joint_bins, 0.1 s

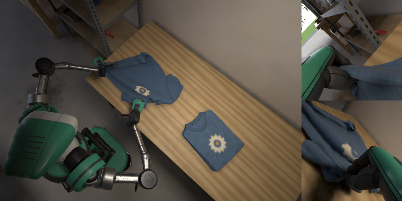R joints 80 57 -81 121 40 -46 47, 535 -73 866, 24 15 -96, 81 51 28, 0, tips 14 41 125, 22 51 126, 4 51 126, -13 47 121, -27 49 109. L joints 111 48 -119 96 49 -93 122, 584 360 841, 9 24 -97, -35 -90 -25, 0, tips 17 -40 125, 22 -53 126, 4 -47 125, -12 -47 122, -28 -49 109. Torso joints 189. Base. Camera 329 -389 2077, 23 21 -95, 68 -73 0

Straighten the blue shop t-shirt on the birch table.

129 129 129 130 128 124 130 0 128 128 128 128 128 128 128 128 128 128 128 128 128 128 128 128 128 128 128 128 128 128 0 128 128 128 128 128 128 128 128 128 128 128 128 128 128 128 128 128 128 128
